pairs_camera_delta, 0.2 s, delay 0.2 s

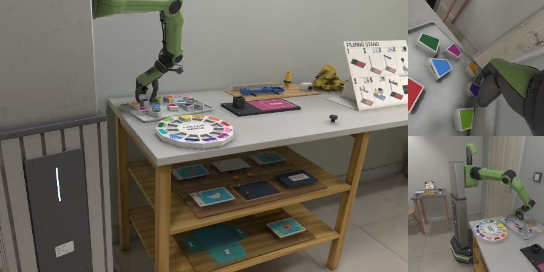R -245 -154 1548, -19 80 56, -85 15 -50, 27, tips 15 18 124, 15 76 125, 6 44 75, -10 40 66. Base. Camera 488, 6 -92 -38

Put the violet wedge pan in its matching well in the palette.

position x=+0 y=+2 z=+0 rotation rx=+0.2 ry=+0.0 rz=-0.1 grip=-9 thumb thumb_x=+0 thumb_y=+7 thumb_z=+0 index index_x=+0 index_y=-9 index_z=+0 middle middle_x=+0 middle_y=+0 middle_z=-1 ring ring_x=+0 ring_y=+0 ring_z=-1 | base forward=+0 left=+0 turn_left=+0.0
